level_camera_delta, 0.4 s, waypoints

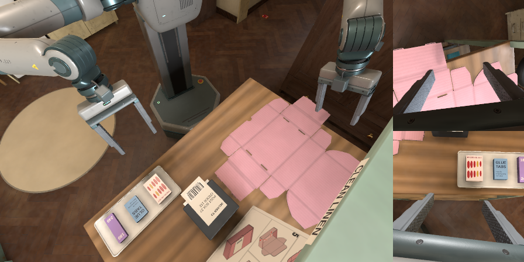R -209 492 223, 24 92 -30, -80 1 -60, 99. L 435 553 326, 24 93 -29, 59 -38 -72, 99. Base. Camera 633, -5 89 44, 100 6 0

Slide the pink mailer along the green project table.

R602512491494499496470 L504513495500500500475 B500500500
